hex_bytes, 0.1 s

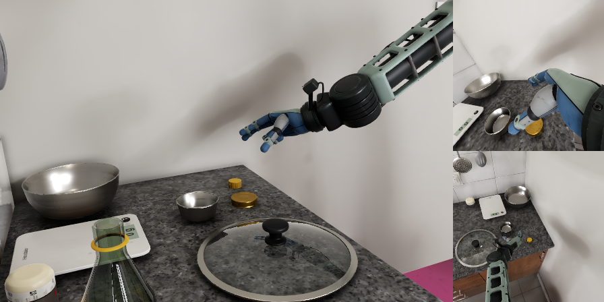R 50 225 836, -80 54 -26, -35 -6 94, 81, tips 13 -11 103, 20 89 104, 5 90 105, -8 33 56, -18 32 50. Camera 368, -1 28 96, 100 4 0

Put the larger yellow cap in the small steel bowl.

72480D87477F77386F000800800800800800800800800800800800800800800800
